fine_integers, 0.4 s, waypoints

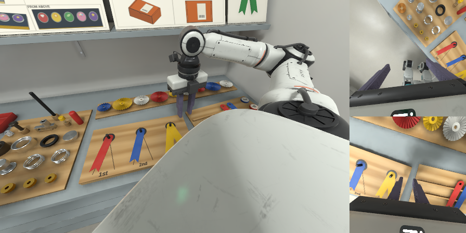R 307 -368 74, 0 1 -100, -44 -90 -1, 34. L 381 198 248, 0 0 -100, 30 -95 0, 128. Base. Head -52 46. Camera 120 -63 415, 43 -55 -72, -78 -62 0
30731,-36798,7352,-30549,7088,-2,3450,38147,19807,24763,31002,4807,-57,12800,0,0,0,-9023,8009

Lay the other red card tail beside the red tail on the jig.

25721,-50984,7383,-30424,7819,43,3450,38180,19806,24734,31009,4808,-49,12800,-11,-4,2,-9005,8001
